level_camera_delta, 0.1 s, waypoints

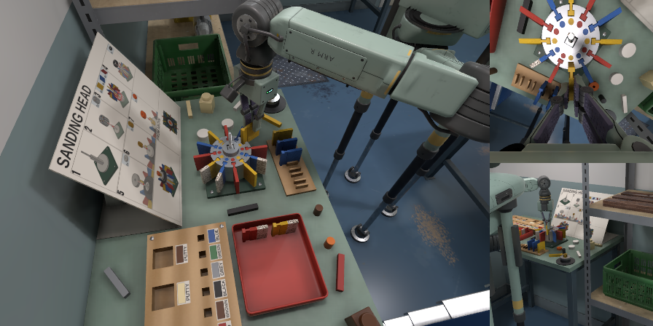R 22 461 476, 0 100 1, -66 -1 75, 7. Base. Camera 1392, 0 79 61, 100 0 0

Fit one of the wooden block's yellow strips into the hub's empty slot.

R500521500499500499493 B500500500
